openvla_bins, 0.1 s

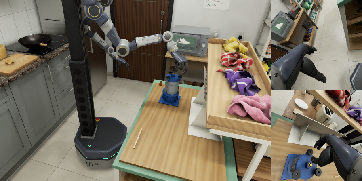R 295 -133 1331, -2 85 53, 76 36 -54, 33, tips 15 23 124, 23 70 125, 6 71 125, -10 40 66, -21 39 59. L -130 -196 1924, -2 85 53, -97 12 -23, 96, tips 15 12 123, 21 -106 124, 4 -106 125, -13 -107 122, -28 -104 102. Base. Camera 1655, 2 -85 -53

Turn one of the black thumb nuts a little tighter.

129 129 129 129 123 124 87 128 128 128 128 128 128 128 128 128 128 128 128 128 128 128 128 128 128 128 128 128 255 128 128 128 128 128 128 128 128 128 128 128 128 128 128 128 128 128 128
